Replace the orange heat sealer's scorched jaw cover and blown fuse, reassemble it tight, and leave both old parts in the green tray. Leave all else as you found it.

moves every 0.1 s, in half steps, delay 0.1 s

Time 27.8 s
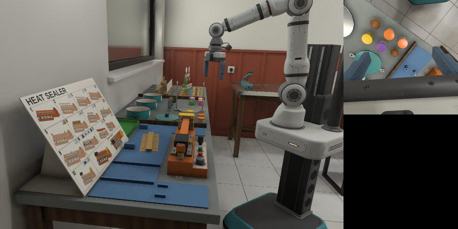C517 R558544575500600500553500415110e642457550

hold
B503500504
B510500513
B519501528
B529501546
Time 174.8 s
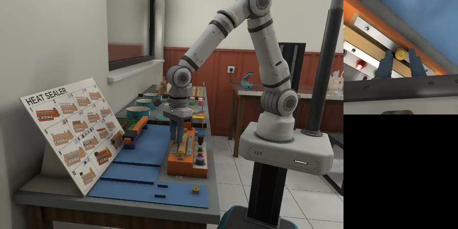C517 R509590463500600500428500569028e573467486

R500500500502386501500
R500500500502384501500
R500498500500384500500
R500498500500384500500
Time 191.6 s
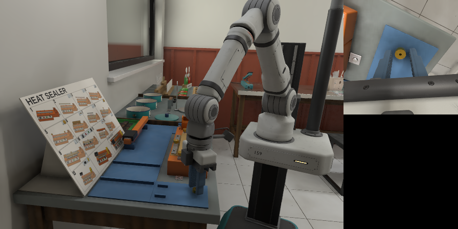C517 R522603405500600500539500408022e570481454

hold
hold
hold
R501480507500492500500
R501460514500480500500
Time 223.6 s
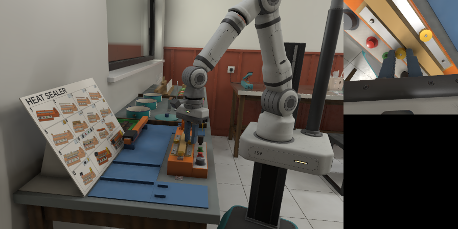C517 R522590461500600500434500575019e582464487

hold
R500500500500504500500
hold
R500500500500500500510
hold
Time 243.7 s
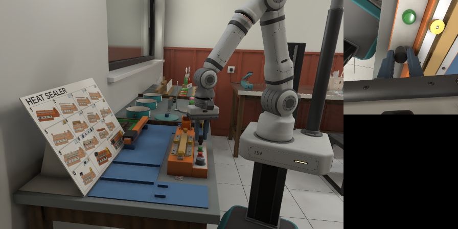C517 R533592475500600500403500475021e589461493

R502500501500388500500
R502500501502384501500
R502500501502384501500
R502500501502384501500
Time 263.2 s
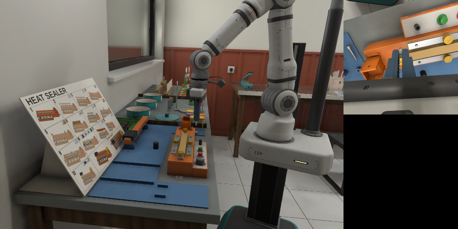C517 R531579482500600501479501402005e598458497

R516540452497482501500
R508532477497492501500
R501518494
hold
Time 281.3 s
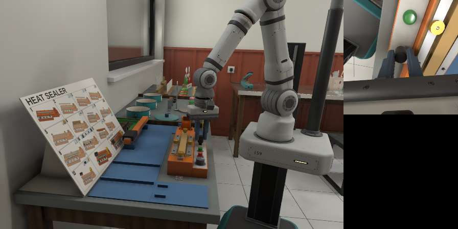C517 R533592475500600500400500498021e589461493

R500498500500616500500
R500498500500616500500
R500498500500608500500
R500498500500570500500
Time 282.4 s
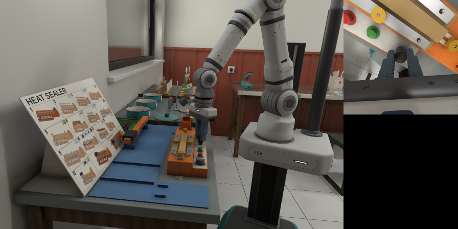C517 R533592475500600500447500585021e589461493

hold
R500496500499500502510
R500496500500492500509
R500496500500454500500
R500498500500412500500
R500500500500390500500
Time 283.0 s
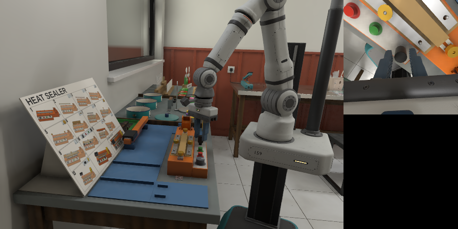C517 R533591475500600500423500564030e589460493

R500500500500386500500
R500500500500384500500
R502500501500384500500
R500500500500384500500
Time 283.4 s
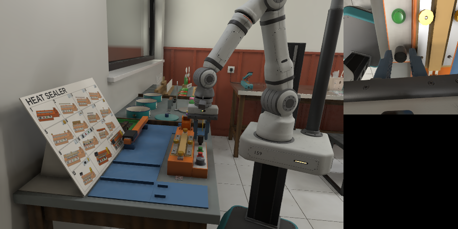C517 R533591475500600500401500487030e589460493

R500500500500384500500
R500500500500384500500
R500500500502384501500
R500500500502384501500
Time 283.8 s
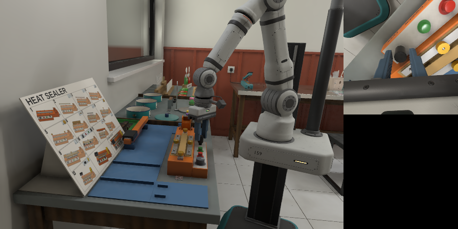C517 R533592475500600500443500418030e589460493

R500500500500386500500
R500500500500386500500
R500500500500384500500
R500500500500384500500
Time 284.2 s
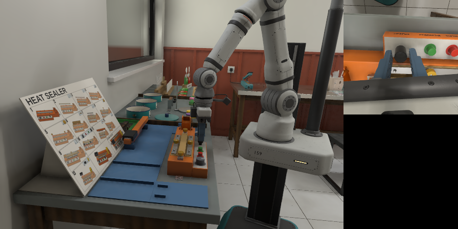C517 R533592475500600500523500403030e589460493

R500498500500384500500
R500498500500384500500
R500500500502384501500
R500500500502384501500
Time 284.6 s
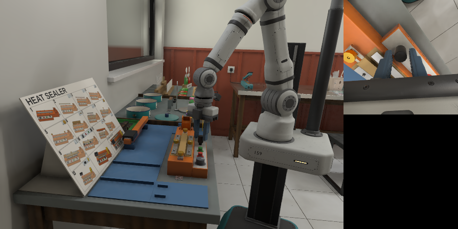C517 R533592475500600500587500452030e589460493

R500500500500384500500
R500500500500386500500
R499500502500386500500
R500500500500384500500
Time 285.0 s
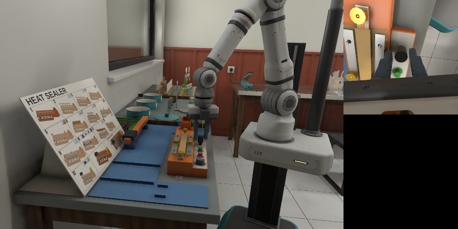C517 R533592475500600500595500532030e589461493

R500500500500392500471
R500500500499432502500
R500500500499482502500
R502498501500542500500
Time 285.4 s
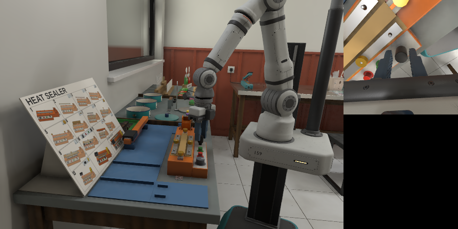C517 R533592475500600499568500573022e589460493

R500498500500586500500
R500498500500610500500
R500498500500616500500
R500498500498616499500
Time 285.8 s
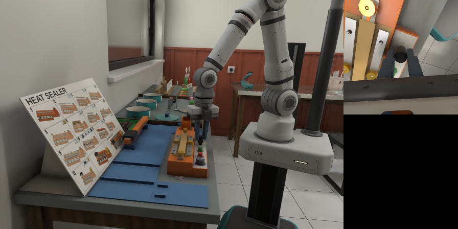C517 R533592475500600500599500511021e589460493

R500498500498616499500
R500498500498616499500
R500498500498616499500
R498498499498616499500
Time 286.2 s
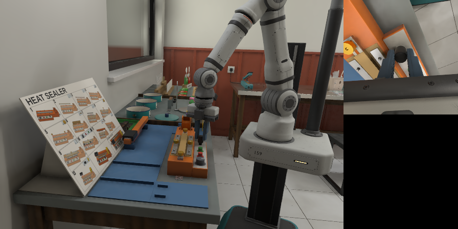C517 R533592475500600500575500434021e589460493

R498498499498616499500
R498498499498616499500
R498498499498616499500
R498498499498616499500
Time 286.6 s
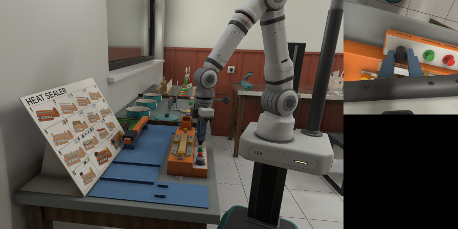C517 R533592475500600501501501400021e589461493

R498498499497614501500
R498498499497614501500
R498498499497616501500
R500498500497616501500
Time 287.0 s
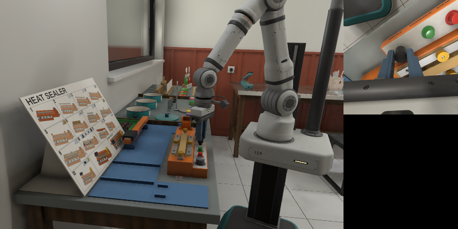C517 R533592475500600501427501432021e589461493

R500498500497616501500
R500498500499616502500
R500498500499616502500
R500498500499616502500
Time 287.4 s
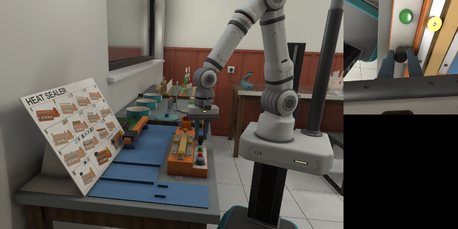C517 R533592475500600500400500508021e589461493

R500498500500616500500
R500498500500616500500
R500498500499608502500
R500498500499568502500
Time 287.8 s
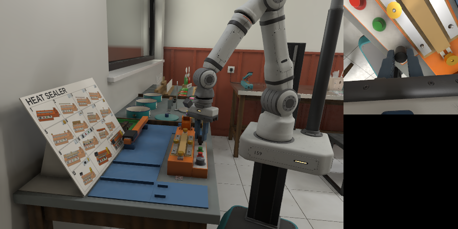C517 R533592475500600500438500578021e589461493

R500498500500526500500
hold
hold
R500498500500500500510
R500498500500492500508
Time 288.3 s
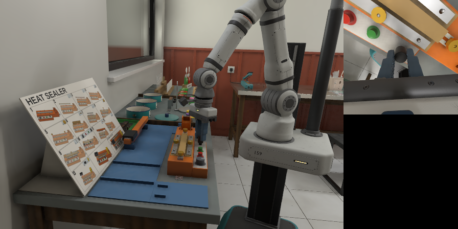C517 R533592475500600500447500585021e589461493

R500498500500454500500
R500498500500412500500
R500500500500390500500
R500500500500386500500
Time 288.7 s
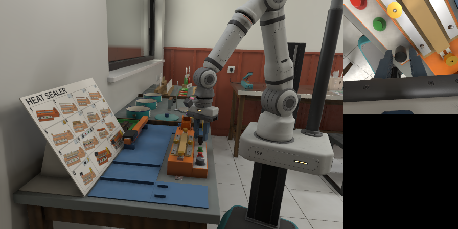C517 R533592475500600500412500548029e589460493

R500500500500384500500
R500500500500384500500
R500500500500384500500
R500500500500384500500
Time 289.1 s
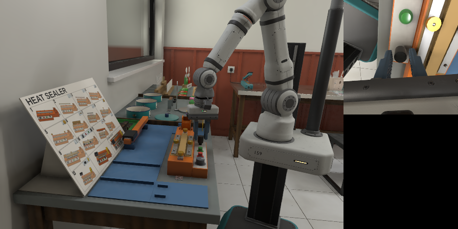C517 R533592475500600500406500467029e589461493

R500500500500384500500
R500500500500384500500
R500500500500384500500
R500500500501384503500
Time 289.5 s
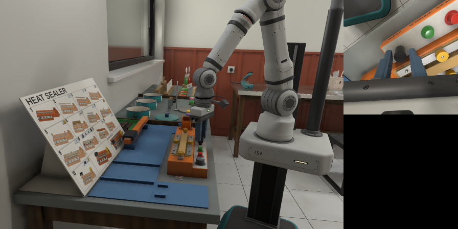C517 R533592475500600500462500408029e589461493

R500500500501386503500
R502498501500386500500
R500498500501384498500
R500500500500384500500
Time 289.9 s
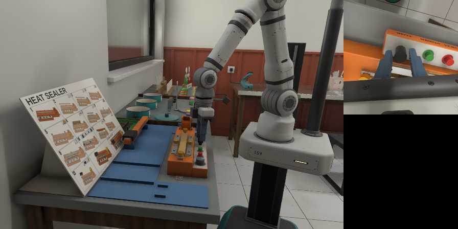C517 R533592475500600500542500409029e589460493

R500500500502384501500
R499500502502384501500
R500500500500384500500
R500500500500386500500
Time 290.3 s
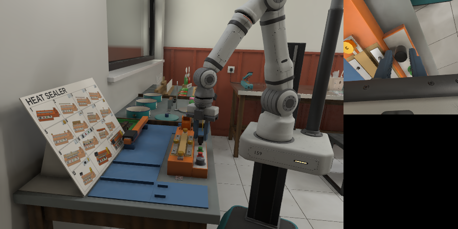C517 R533592475500600500596500471029e589461493

R500500500500384500500
R500498500500384500500
R500500500500384500500
R500500500501392503471
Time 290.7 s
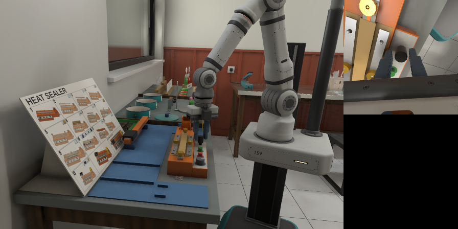C517 R533592475500600500586500551029e589461493

R500500500499432502500
R500498500500482500500
R500498500500540500500
R500498500500584500500
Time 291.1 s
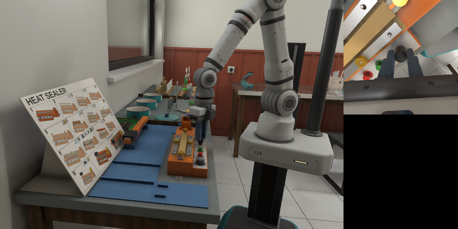C517 R533592475500600500575500566021e589460493

R500498500500606500500
R500498500500608500500
R500498500498608499500
R500498500498610499500
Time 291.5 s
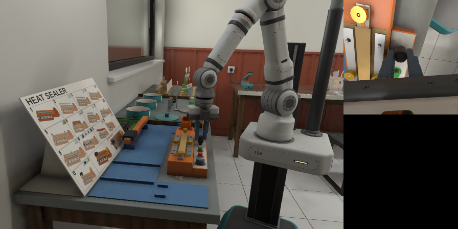C517 R533592475500600500600500496021e589460493

R500498500498610499500
R500498500498610499500
R500498500498610499500
R500498500498610499500
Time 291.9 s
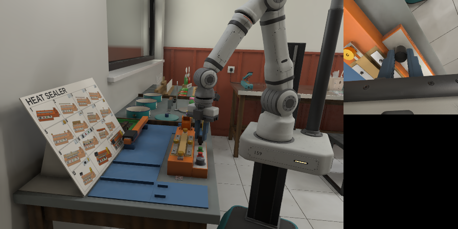C517 R533592475500600500567500426021e589460493

R500498500498610499500
R500498500498610499500
R500498500498610499500
R500498500498608499500
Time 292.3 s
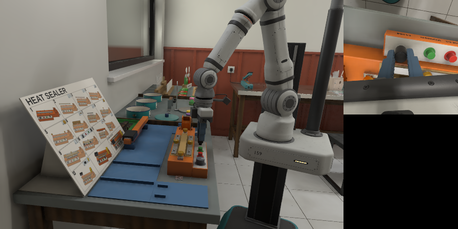C517 R533592475500600500494500400021e589461493

R500498500498608499500
R500498500497610501500
R500498500497610501500
R500498500497610501500
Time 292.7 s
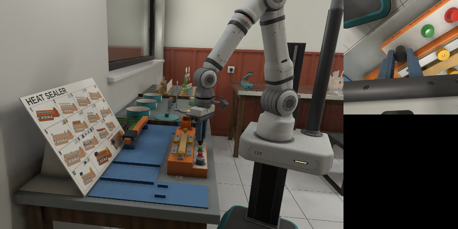C517 R533592475500600500426500433022e589461493

R500498500500612500500
R500498500500612500500
R500498500500612500500
R500498500498612499500
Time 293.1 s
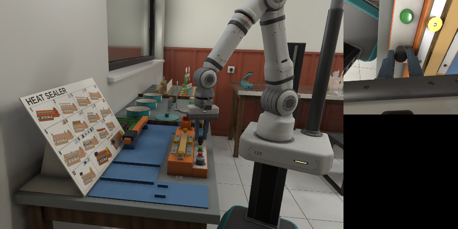C517 R533592475500600500400500505022e589461493

R498500499500614500500
R500500500500606500500
R500500500500568500500
R500500500500528500500
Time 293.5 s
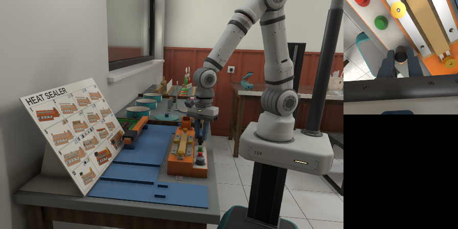C517 R533592475500600500425500566021e589461493

hold
hold
R500500500500532500500
R500500500500556500500
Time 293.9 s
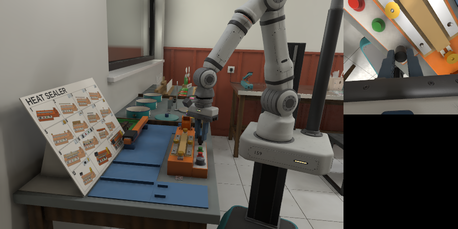C517 R533592475500600500432500573021e589461493

R500500500500544500500
R500500500500518500500
R500500500500506500500
hold
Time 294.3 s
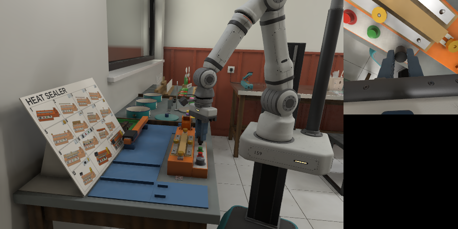C517 R533592475500600500447500585021e589461493

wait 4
R500502500
hold
hold
R500502500500500500510
R500502500500500500509
hold
